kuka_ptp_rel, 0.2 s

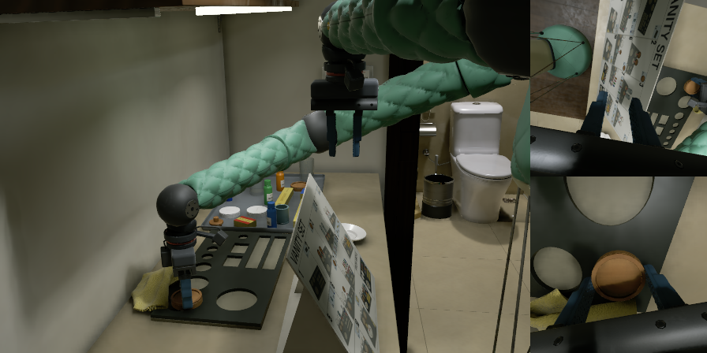R joints 64 24 -77 76 66 -85 41, 889 -69 38, 1 0 -100, -17 99 0, 66. L joints 104 39 -95 128 100 -86 -16, 568 55 383, 0 0 -100, 97 -24 -1, 30. Torso joints 854. Base. Camera 740 921 620, -3 -95 -31, -100 5 -4

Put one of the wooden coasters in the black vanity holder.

R: PTP_REL {A1 0.11, A2 -0.23, A3 0.09, A4 -0.74, A5 0.05, A6 0.07, A7 -0.51}
R: GRIP(57.9)
